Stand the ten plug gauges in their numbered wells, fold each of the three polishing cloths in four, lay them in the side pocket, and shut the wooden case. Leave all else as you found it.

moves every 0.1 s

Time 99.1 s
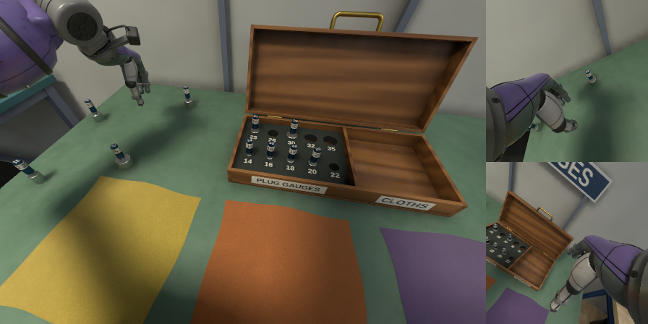C550 R595495285500600500513500599096t515488623i521606624m504606625r487607622e610488201 L429567363500600500514500401042t515482625i521425626m504425626r487424622e389530277 E509549

L456500510500497500500
L455500510
L456500510500498500500
L456500510501497500500
L456500510500497501500
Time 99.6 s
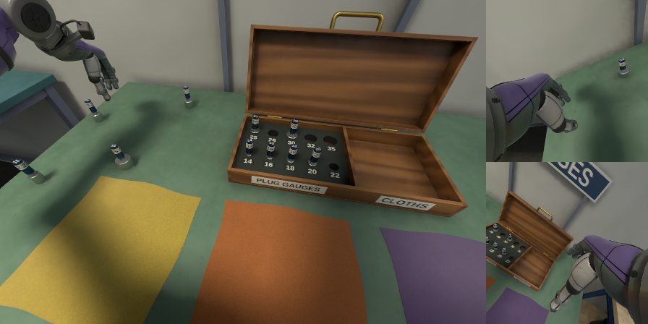C550 R595495285500600500513500599096t515488623i521606624m504606625r487607622e610488201 L407567367501600500518500402042t515482625i521425626m504425626r487424622e386530273 E509549

L456500511500498501500
L458501510500498500500
L462505508
L471509507501498501500
L484513504e501502502
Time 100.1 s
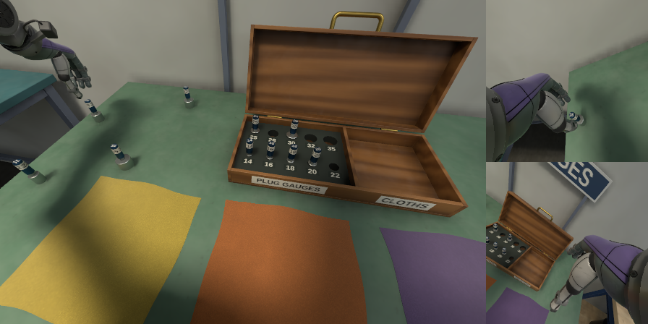C550 R595495285500600500513500599096t515488623i521606624m504606625r487607622e611487201 L384569372500600500522500402042t515482625i521425626m504425626r487424622e388531274 E509549

L493514502e500502501
L497510501500500500500e500501499
L499505500
hold
L501500500
hold
